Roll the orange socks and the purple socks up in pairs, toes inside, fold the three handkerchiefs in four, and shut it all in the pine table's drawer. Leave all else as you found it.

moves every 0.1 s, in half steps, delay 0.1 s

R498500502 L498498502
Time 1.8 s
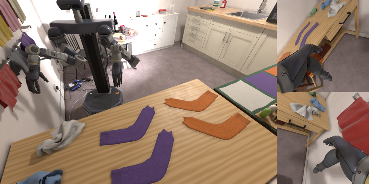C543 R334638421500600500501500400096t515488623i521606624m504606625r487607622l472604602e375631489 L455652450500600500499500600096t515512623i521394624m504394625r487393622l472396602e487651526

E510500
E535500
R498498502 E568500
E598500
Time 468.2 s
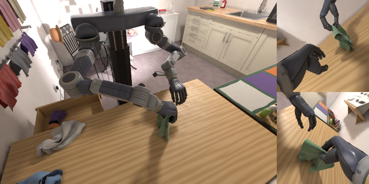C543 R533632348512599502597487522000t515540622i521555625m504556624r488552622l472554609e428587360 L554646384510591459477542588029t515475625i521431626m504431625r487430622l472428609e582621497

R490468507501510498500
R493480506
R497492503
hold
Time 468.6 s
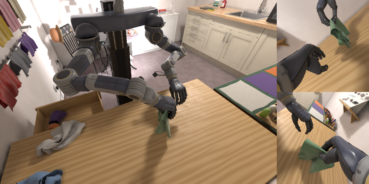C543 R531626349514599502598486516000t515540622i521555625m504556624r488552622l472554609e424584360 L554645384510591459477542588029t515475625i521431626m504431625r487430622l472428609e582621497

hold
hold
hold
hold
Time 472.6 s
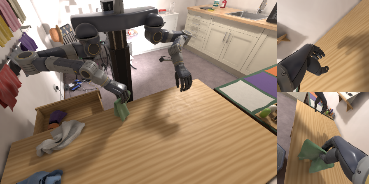C543 R475630379510599498599490488000t515540622i521555625m504556624r488552622l472554609e367577392 L562633402506597475476526594039t514480624i521426626m504426625r487425622l472423610e590595509

B500500475
B500500466
B500500458
B500500450
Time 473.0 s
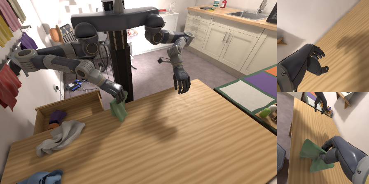C543 R468630378510599498598490481000t515540622i521555625m504556624r488552622l472554609e362577399 L557633396504597475483526595039t514480624i521426626m504426625r487425622l472423610e592595501

B500500443
B500500436
B500500431
B500500427
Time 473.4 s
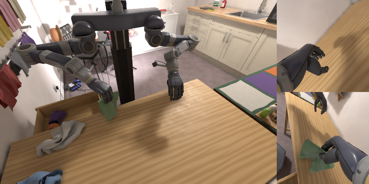C543 R452630380510599496593490465000t515540622i521555625m504556624r488552622l472554609e350577419 L543633382500597474499526597039t514480624i521426626m504426625r487425622l472423610e595595480

B500500424
B500500421
B500500419
B500500420
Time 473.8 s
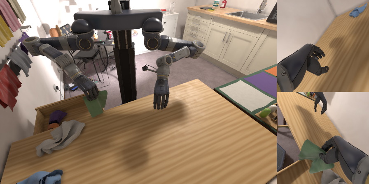C543 R431630386508599494582490444000t515540622i521555625m504556624r488552622l472554609e341577448 L519633367494597475522526594039t514480624i521426626m504426625r487425622l472423610e593595450

B500500421
B500500423
B500500427
B500500432
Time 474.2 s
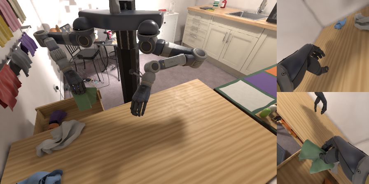C543 R411630398507599492566490426000t516540622i521555625m504556624r488552622l472554609e339577480 L492633358488597477544526586039t514480624i521426626m504426625r487425622l472423610e584595421

B500500437
B500500443
B500500450
B500500458
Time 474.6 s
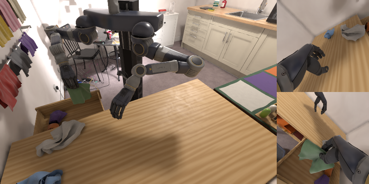C543 R397630411505599491551489414000t516540622i521555625m504556624r488552622l472554609e342577505 L469633356484597480560526576039t514480624i521426626m504426625r487425622l472423610e571595400

B500500466
B500500475
B500500485
hold
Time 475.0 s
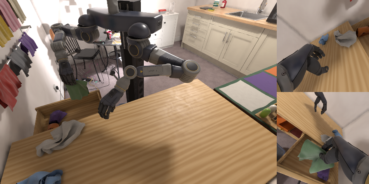C543 R391630419504599490541489409000t516540622i521555625m504556624r488552622l472554609e347577519 L456633357482597482568526569039t514480624i521426626m504426625r487425622l472423610e563595389

hold
hold
hold
hold
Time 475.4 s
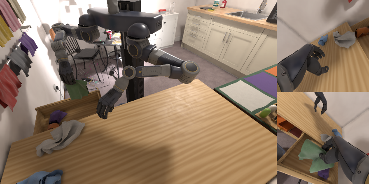C543 R391630420504599490540490409000t516540622i521555625m504556624r488552622l472554609e347577520 L455633357482597482568526568039t514480624i521426626m504426625r487425622l472423610e562595388

hold
hold
hold
hold
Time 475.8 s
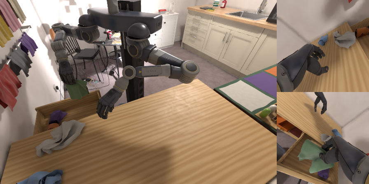C543 R391630420504599490540490409000t516540622i521555625m504556624r488552622l472554609e347577520 L455633357482597482568526568039t514480624i521426626m504426625r487425622l472423610e562595388

hold
hold
hold
hold
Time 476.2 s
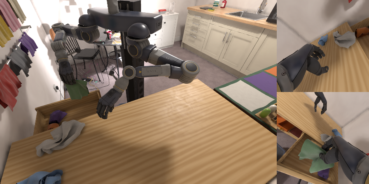C543 R391630420504599490540490409000t516540622i521555625m504556624r488552622l472554609e347577520 L455633357482597482568526568039t514480624i521426626m504426625r487425622l472423609e562595388

hold
hold
hold
hold
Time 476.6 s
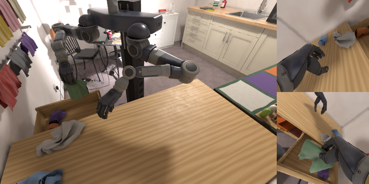C543 R391630420504599490540490409000t516540622i521555625m504556624r488552622l472554609e347577520 L455633357482597482568526568039t514480624i521426626m504426625r487425622l472423610e562595388

hold
hold
hold
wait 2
R501516502500496500500
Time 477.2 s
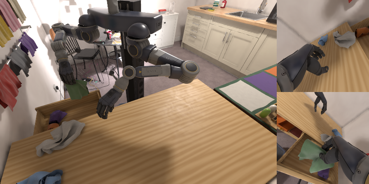C543 R391630420504599490540490409000t516540622i521555625m504556624r488552622l472554609e347577520 L455633357482597482568526568039t514480624i521426626m504426625r487425622l472423610e562595388

R501532502501490502500
R500540500501488502500
R500544500501488502500
R503548500503488500500
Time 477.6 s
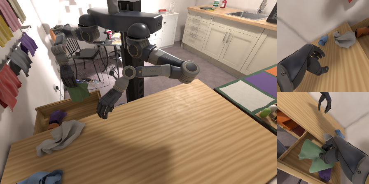C543 R390637420504600492546491412000t516540622i521555625m504556624r488552622l472554609e347581519 L455633357482597482568526568039t514480624i521426626m504426625r487425622l472423610e562595388

R503550500503488500500e496520483
R500552500501488502500
R500550500501488502500
R503548500501488502500
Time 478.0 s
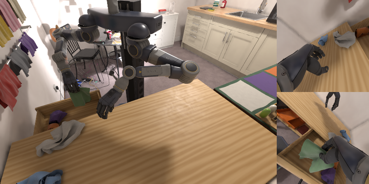C543 R391649420504600494554492416000t516540622i521555625m504556624r488552622l472554609e346587516 L455633357482597482568526568039t514480624i521426626m504426625r487425622l472423610e562595388

R501546502501488502500
R500542500503488500500
R502538499503490500500
R504532495501494502500e498514480
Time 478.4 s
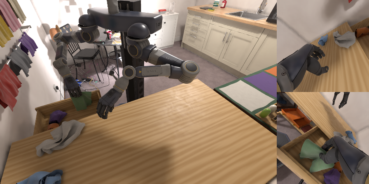C543 R391659420504600496562494422000t516540622i521555625m504556624r488552622l472554609e346593513 L455633357482597482568526568039t514480624i521426626m504426625r487425622l472423610e562595388

R506528491e497510478
R510526483
R513524476
R515524472
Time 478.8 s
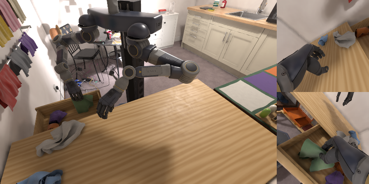C543 R392665416504600496563495423000t516540622i521555625m504556624r488552622l472554609e346596508 L455633357482597482568526568039t514480624i521426626m504426625r487425622l472423610e562595388

R516522471
R515522472
R512522472
R511522475
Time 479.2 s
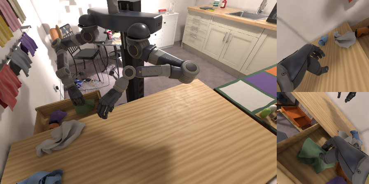C543 R395671410504600496563495423000t516540622i521555625m504556624r488552622l472554609e345601500 L455633357482597482568526568039t514480624i521426626m504426625r487425622l472423610e562595388

R511524477
R511524480
R512524479e504512470
R512524479
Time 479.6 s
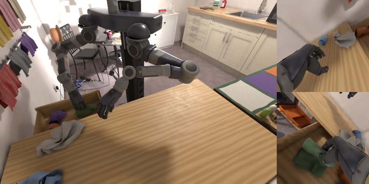C543 R397676405504600496563495423000t516540622i521555625m504556624r488552622l472554609e346605494 L455633357482597482568526568039t514480624i521426626m504426625r487425622l472423610e562595388

R511524480
R509522481
R508522484
R508520487
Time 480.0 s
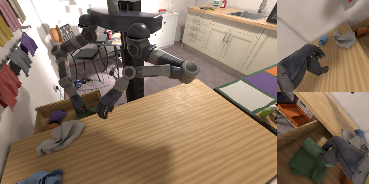C543 R400682400504600496563495423000t516540622i521555625m504556624r488552622l472554609e347608488 L455633357482597482568526568039t514480624i521426626m504426625r487425622l472423610e562595388

R506520488
R505518489
R507516493
R504514495
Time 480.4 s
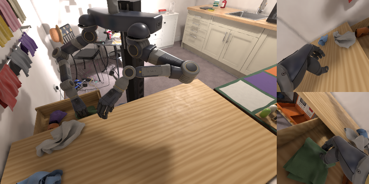C543 R401686397503600496563495423000t516540622i521555625m504556624r488552622l472554609e349611484 L455633357482597482568526568039t514480624i521426626m504426625r487425622l472423610e562595388

R504514495
R504514495
R502510496
R500506500
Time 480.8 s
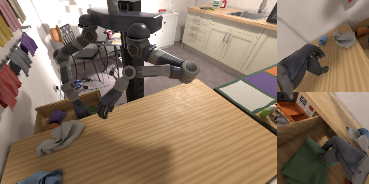C543 R402689395503600496563495423000t516540622i521555625m504556624r488552622l472554609e350614482 L455633357482597482568526568039t514480624i521426626m504426625r487425622l472423610e562595388

hold
hold
R501498502
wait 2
R500498500
Rt500503500i500498500m500499500r500502500l500502500
R501498502t500496501i500503500m500503500r500507500l500506500
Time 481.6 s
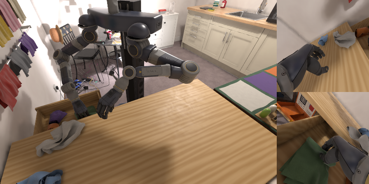C543 R402690395503600496563495423000t516540622i521555625m504556624r488552622l472554609e351614482 L455633357482597482568526568039t514480624i521426626m504426625r487425622l472423610e562595388

R501496502t499492502i500506501m500506501r500507499l500507500
Rt499491502i500506501r500508500l500506500
Rt500494501l500505500
Rt500496500i500504500m500503500r500506500l500506500
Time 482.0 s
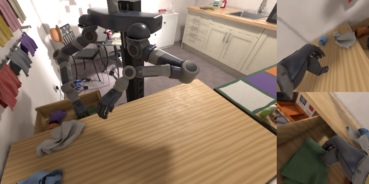C543 R402689395503600496563495423012t515534624i521560626m504561625r488559621l472561609e351614482 L455633357482597482568526568039t514480624i521426626m504426625r487425622l472423610e562595388

R500498500m500503500
R502498499t500498500
R502496496499504498500
R503496493497506500500t500499500m500501500r500501500l500501500e498498497
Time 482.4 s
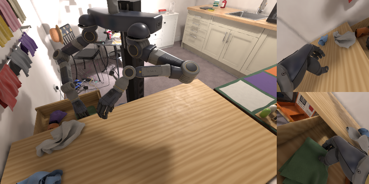C543 R402689395503600496563495423019t515530624i521564626m504564625r488565621l472567609e351614482 L455633357482597482568526568039t514480624i521426626m504426625r487425622l472423610e562595388

R503496490496508498500
R504496485496508498500
R503494483496508498500
R504494485497508500500t500499500i500501500
